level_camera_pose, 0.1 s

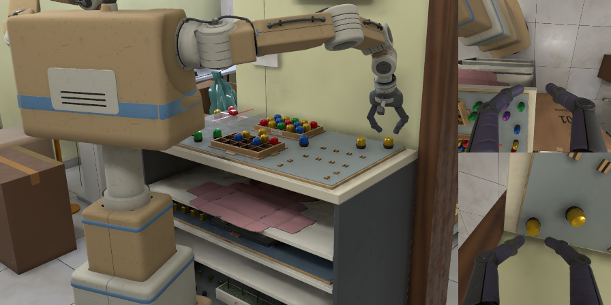R 450 476 1550, 18 92 35, -88 0 47, 32, tips 0 -24 146, 0 24 147. L -407 364 1727, 0 100 0, -78 0 63, 35, tips 0 26 147, 0 -25 146. Base. Camera 550, -1 32 95, 100 4 0
R612619638518592535412500547032t500500500i500500500 L398591682500600500422500563035t500500500i500500500 B500500500

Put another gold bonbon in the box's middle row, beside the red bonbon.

R615619638519591536412500548032t500501500 Li500500501
